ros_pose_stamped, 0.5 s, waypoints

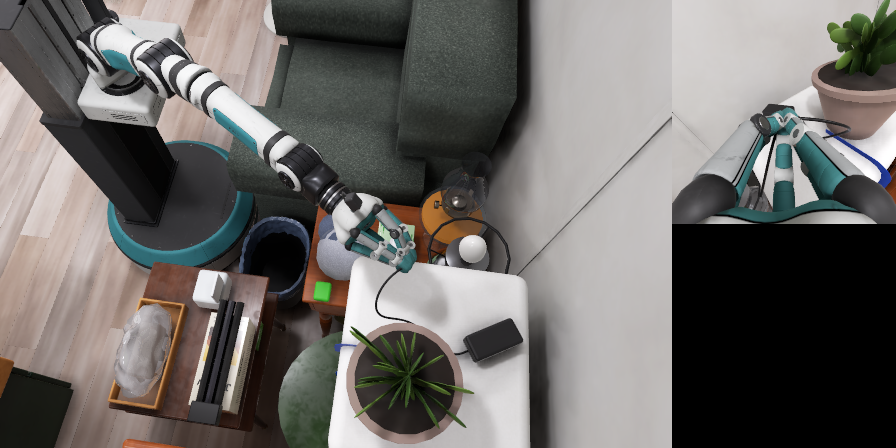R 861 -551 1260, 82 -57 -11, -32 -29 -90, 0, tips 0 -7 148, 8 -4 151, 6 6 151, -3 4 150, -9 -5 147. Camera 791 -878 2089, -6 41 -91, 99 14 0
pose: {position: {x: 0.8610, y: -0.5511, z: 1.2605}, orientation: {x: -0.479, y: 0.569, z: -0.646, w: 0.173}}
gripper: {position: 0.0000}
thumb: {thumb_x: 0.0000, thumb_y: -0.0067, thumb_z: 0.1482}
index: {index_x: 0.0082, index_y: -0.0038, index_z: 0.1513}
middle: {middle_x: 0.0055, middle_y: 0.0063, middle_z: 0.1510}
ring: {ring_x: -0.0031, ring_y: 0.0041, ring_z: 0.1497}
little: {little_x: -0.0093, little_y: -0.0049, little_z: 0.1473}

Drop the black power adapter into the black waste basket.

pose: {position: {x: 0.8615, y: -0.5511, z: 1.3132}, orientation: {x: -0.479, y: 0.569, z: -0.645, w: 0.173}}
gripper: {position: 0.0501}
thumb: {thumb_x: 0.0000, thumb_y: 0.0230, thumb_z: 0.1266}
index: {index_x: -0.0363, index_y: 0.0113, index_z: 0.1149}
middle: {middle_x: -0.0221, middle_y: -0.0310, middle_z: 0.1156}
ring: {ring_x: 0.0226, ring_y: -0.0305, ring_z: 0.1152}
little: {little_x: 0.0252, little_y: 0.0084, little_z: 0.1164}
